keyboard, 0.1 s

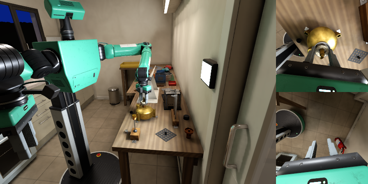R -283 241 277, 0 100 -1, 28 0 -96, 34. L 21 432 940, 0 100 0, 71 0 -70, 41. Base. Camera 566, -2 36 93, 100 5 0

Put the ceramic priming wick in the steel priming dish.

L> x6
